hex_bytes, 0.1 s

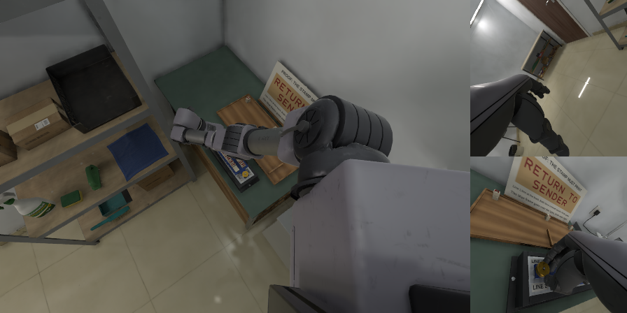R -84 895 494, 4 100 -1, 100 -4 5, 12, tips 7 34 122, 22 65 127, 5 57 124, -12 42 58, -28 39 53. L -149 818 -325, -3 94 -34, 96 12 25, 96, tips 15 12 123, 26 -105 124, 5 -106 125, -16 -106 122, -40 -102 103. Base. Head -83 66. Camera 1751, 0 91 41, 100 0 0

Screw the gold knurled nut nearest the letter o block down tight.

800800800800800800A7C81B7E08078028118028008238068017F48258027F4820800800800800800800000800800800800800800800800800800800800800800800800800800800800
